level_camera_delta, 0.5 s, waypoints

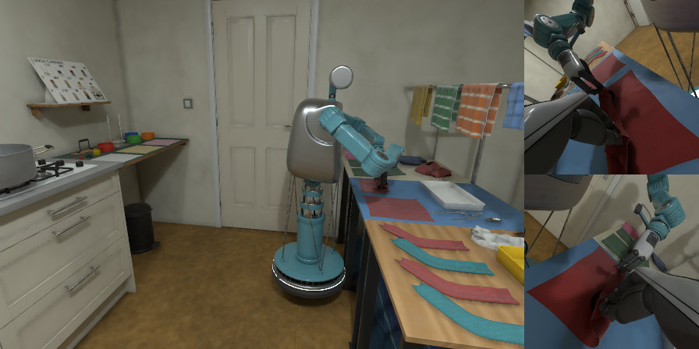R 664 491 1477, 1 100 0, 23 0 97, 0, tips 14 42 124, 23 44 124, 4 51 126. L 684 502 1630, 0 100 0, 4 0 100, 0, tips 13 -39 126, 17 -51 126, 4 -49 126. Base. Camera 1322, 0 29 96, 100 0 0

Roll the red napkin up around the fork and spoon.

R491501501500500500500t503519492i496492496m501492496 L492499501500500500500t504474490i503517494m501507496
